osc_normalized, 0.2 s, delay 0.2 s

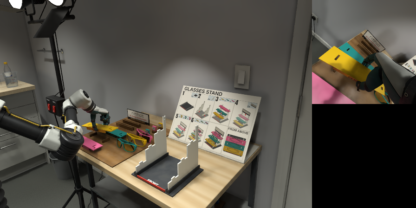R 459 -521 80, 0 -5 -100, 75 -66 3, 53, tips 15 11 124, 23 79 125, 7 79 125, -10 41 57, -22 42 52. Base. Camera -747 -701 582, 94 -10 -31, -12 -99 -5

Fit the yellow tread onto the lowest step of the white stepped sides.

[0.011, -0.021, 0.098, -0.018, 0.039, 0.109, 0.20, 0.000, 0.000, 0.000, 0.000, 0.000, 0.000, 0.000, 0.000, 0.000, 0.000, 0.000, 0.000, 0.000, 0.000, 0.000, 0.000, 0.000, 0.000]
